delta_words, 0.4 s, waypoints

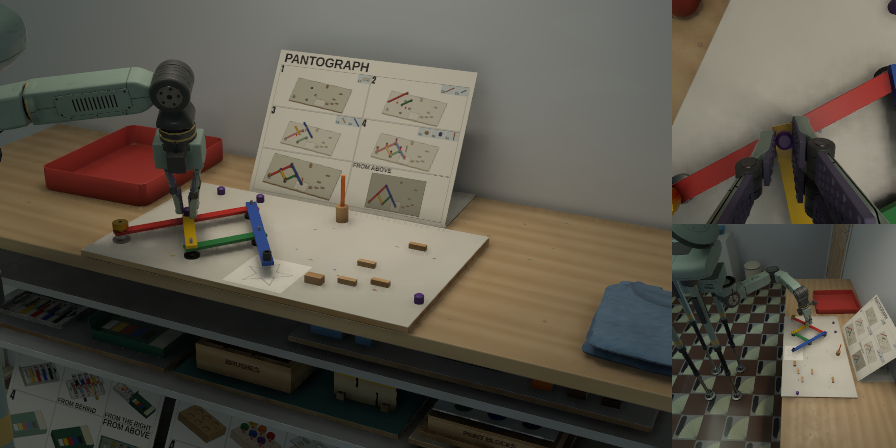R -267 689 1723, 1 96 27, 100 0 -3, 14. Base. Camera 753, 0 39 92, 100 0 0

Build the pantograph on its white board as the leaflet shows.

R open 14 B500500500
